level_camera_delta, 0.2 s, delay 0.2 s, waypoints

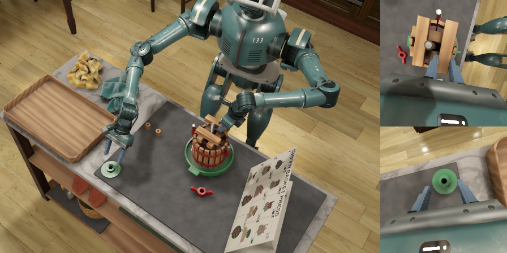R -257 1506 972, -31 85 -44, -81 1 59, 61. L 180 1356 1024, -27 94 19, 60 1 80, 24. Base. Camera 1594, 3 80 60, 100 -4 0

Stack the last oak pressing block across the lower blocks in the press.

R500500500 L496508495500500500476 B500500500
